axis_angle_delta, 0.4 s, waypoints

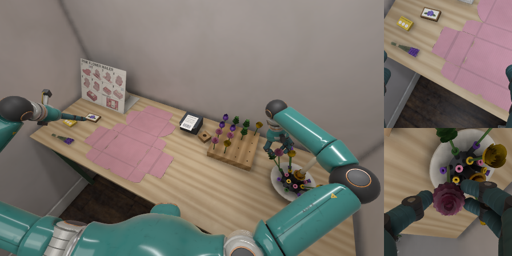R 458 -446 234, -13 -33 -94, 28 -92 28, 31, tips 0 -25 145, 12 22 146, -12 25 147. L 457 465 386, 60 23 -77, 8 -97 -23, 126, tips 0 75 145, 12 -74 147, -12 -74 147. Base. Camera 6 -117 898, 64 7 -76, 9 -100 -2

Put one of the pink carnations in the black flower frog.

right position: -1.2 -2.8 -1.0; rotation: -0.56 -0.08 -0.83 7.1; gripper: 1.6; thumb: 0.0 0.2 -0.1; index: 0.0 -0.2 0.0; middle: 0.0 -0.3 -0.1
left position: 0.0 0.0 0.0
base: 0.0 0.0 0.0
